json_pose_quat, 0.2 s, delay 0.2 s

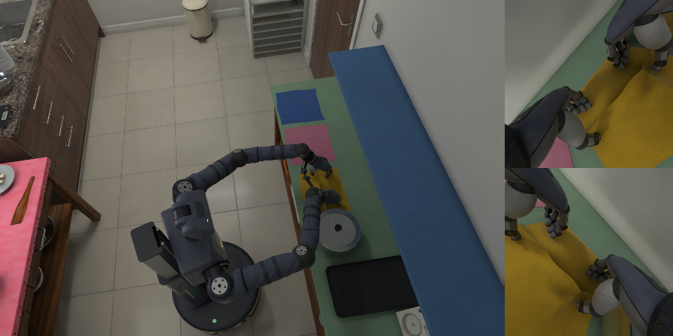R 691 -15 795, 1 0 -100, 100 -4 1, 51, tips 15 14 124, 21 80 125, 4 80 125, -12 80 121, -28 82 110. L 734 132 795, 1 0 -100, -83 56 -1, 51, tips 14 -14 124, 21 -80 125, 4 -80 125, -13 -81 122, -27 -82 110. Base. Camera 130 -546 2378, 17 48 -86, 90 -42 -6
{"right": {"position": [0.691, -0.015, 0.795], "rotation": [0.001, 0.721, 0.693, 0.003], "gripper": 0.051, "thumb": [0.015, 0.014, 0.124], "index": [0.021, 0.080, 0.125], "middle": [0.004, 0.080, 0.125], "ring": [-0.012, 0.080, 0.121], "little": [-0.028, 0.082, 0.110]}, "left": {"position": [0.734, 0.132, 0.795], "rotation": [0.004, -0.468, 0.884, -0.004], "gripper": 0.051, "thumb": [0.014, -0.014, 0.124], "index": [0.021, -0.080, 0.125], "middle": [0.004, -0.080, 0.125], "ring": [-0.013, -0.081, 0.122], "little": [-0.027, -0.082, 0.110]}, "base": [0.000, 0.000, 0.000]}

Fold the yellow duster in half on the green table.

{"right": {"position": [0.691, -0.015, 0.790], "rotation": [0.001, 0.721, 0.693, 0.002], "gripper": 0.030, "thumb": [0.015, 0.019, 0.124], "index": [0.021, 0.073, 0.126], "middle": [0.004, 0.073, 0.125], "ring": [-0.012, 0.072, 0.121], "little": [-0.028, 0.077, 0.110]}, "left": {"position": [0.735, 0.133, 0.789], "rotation": [0.003, -0.468, 0.883, -0.004], "gripper": 0.029, "thumb": [0.015, -0.020, 0.125], "index": [0.021, -0.072, 0.125], "middle": [0.004, -0.072, 0.125], "ring": [-0.013, -0.073, 0.122], "little": [-0.027, -0.077, 0.110]}}
